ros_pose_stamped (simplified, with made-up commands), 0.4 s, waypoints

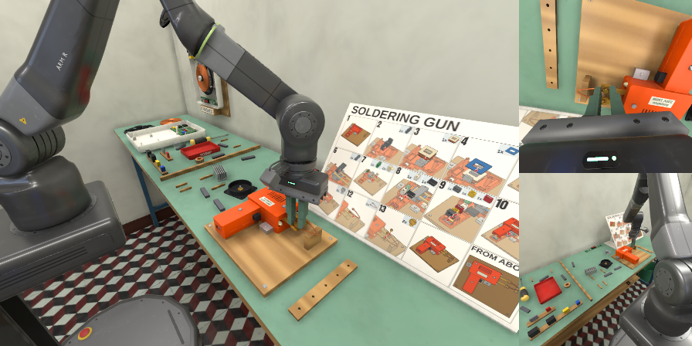R 480 -380 65, 0 0 -100, -28 96 0, 14. Base. Camera 179 -667 402, 52 72 -47, 79 -61 -5
pose: {position: {x: 0.4803, y: -0.3803, z: 0.0650}, orientation: {x: -0.141, y: 0.990, z: 0.002, w: 0.001}}
gripper: {position: 0.0140}
base: {forward: 0.0000, left: 0.0000, turn_left: 0.000}

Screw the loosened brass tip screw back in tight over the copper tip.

pose: {position: {x: 0.4806, y: -0.3807, z: 0.0656}, orientation: {x: -0.538, y: 0.843, z: 0.002, w: -0.001}}
base: {forward: 0.0000, left: 0.0001, turn_left: 0.000}
